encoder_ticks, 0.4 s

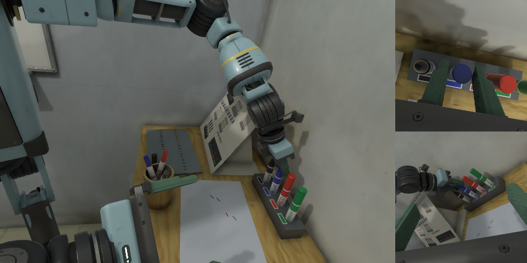R joints 61 -14 -73 58 120 -20 140, 421 332 244, 7 99 -10, 75 -12 -65, 110. L joints 14 93 -40 92 52 -43 -89, 337 711 137, 23 45 -86, 89 -46 0, 30. Torso joints 490. Base. Camera 563 194 503, -68 55 -49, 58 81 11
2742,1894,1215,2710,3414,1822,3638,110,2213,3106,1598,3090,2636,1555,1033,30,490,0,0,2048

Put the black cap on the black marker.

2742,1895,1214,2711,3414,1822,3639,110,2211,3138,1593,3118,2649,1557,1048,30,490,0,0,2048
